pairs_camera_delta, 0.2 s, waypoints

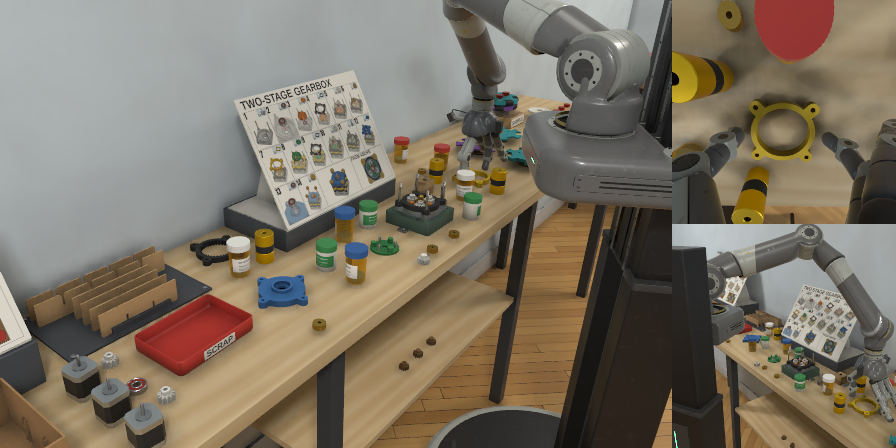R 399 -158 1740, -1 90 44, 65 -32 69, 104, tips 0 -65 176, 30 123 158, 0 62 178, -30 120 161. Base. Camera 647, 1 -90 -44

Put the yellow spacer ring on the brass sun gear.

position x=+0 y=+8 z=+4 rotation rx=+0.1 ry=+0.0 rz=+0.0 grip=-1 thumb thumb_x=+0 thumb_y=+0 thumb_z=+0 index index_x=+0 index_y=+2 index_z=-1 middle middle_x=+0 middle_y=+0 middle_z=+0 ring ring_x=+0 ring_y=+5 ring_z=-5 | base forward=+0 left=+0 turn_left=+0.0
